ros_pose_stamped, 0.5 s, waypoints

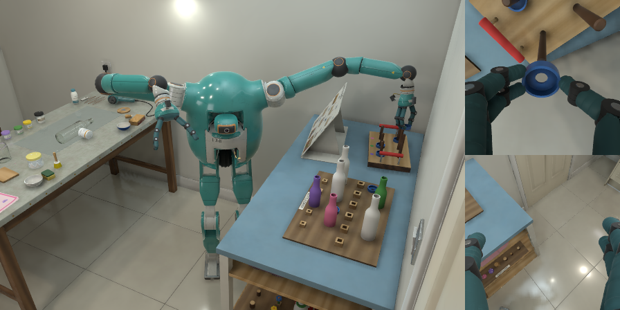R 533 -200 348, 72 27 -65, 35 -94 0, 126, tips 0 -75 146, 12 74 147, -12 74 147. L 213 829 207, 20 10 -98, -47 88 -1, 36, tips 0 27 145, 12 -26 147, -12 -27 147. Base. Camera 1798 -74 1037, -86 5 -51, 7 100 -1
right_pose: {position: {x: 0.5326, y: -0.2004, z: 0.3480}, orientation: {x: -0.892, y: -0.163, z: -0.414, w: 0.074}}
right_gripper: {position: 0.1261}
right_thumb: {thumb_x: 0.0000, thumb_y: -0.0750, thumb_z: 0.1456}
right_index: {index_x: 0.0115, index_y: 0.0737, index_z: 0.1467}
right_middle: {middle_x: -0.0115, middle_y: 0.0737, middle_z: 0.1467}
left_pose: {position: {x: 0.2129, y: 0.8293, z: 0.2074}, orientation: {x: -0.244, y: 0.963, z: 0.022, w: 0.108}}
left_gripper: {position: 0.0360}
left_thumb: {thumb_x: 0.0000, thumb_y: 0.0269, thumb_z: 0.1454}
left_index: {index_x: 0.0115, index_y: -0.0257, index_z: 0.1471}
left_middle: {middle_x: -0.0115, middle_y: -0.0267, middle_z: 0.1469}
base: {forward: 0.0000, left: 0.0000, turn_left: 0.000}

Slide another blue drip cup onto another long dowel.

right_pose: {position: {x: 0.5322, y: -0.2006, z: 0.3484}, orientation: {x: -0.892, y: -0.163, z: -0.415, w: 0.074}}
right_thumb: {thumb_x: 0.0000, thumb_y: -0.0749, thumb_z: 0.1456}
right_index: {index_x: 0.0115, index_y: 0.0736, index_z: 0.1468}
right_middle: {middle_x: -0.0115, middle_y: 0.0736, middle_z: 0.1468}
left_pose: {position: {x: 0.2109, y: 0.8274, z: 0.1105}, orientation: {x: -0.242, y: 0.958, z: 0.031, w: 0.152}}
left_gripper: {position: 0.0213}
left_thumb: {thumb_x: 0.0000, thumb_y: 0.0202, thumb_z: 0.1437}
left_index: {index_x: 0.0115, index_y: -0.0211, index_z: 0.1456}
left_middle: {middle_x: -0.0115, middle_y: -0.0215, middle_z: 0.1460}
base: {forward: 0.0002, left: -0.0001, turn_left: 0.000}
